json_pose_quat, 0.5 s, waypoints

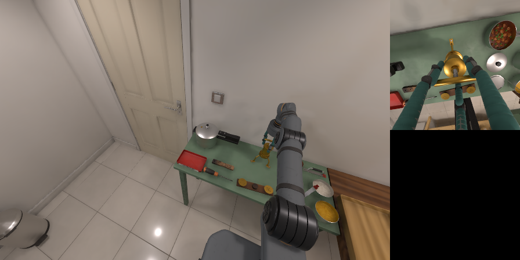R 760 10 168, 5 -5 -100, 55 -83 7, 59. Base. Camera 20 203 923, 64 29 -71, 41 -91 0
{"arm": {"position": [0.760, 0.010, 0.168], "rotation": [0.031, 0.957, 0.288, 0.019], "gripper": 0.059}, "base": [0.000, 0.000, 0.000]}

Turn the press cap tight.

{"arm": {"position": [0.760, 0.010, 0.167], "rotation": [0.001, 0.996, -0.084, 0.040], "gripper": 0.047}}
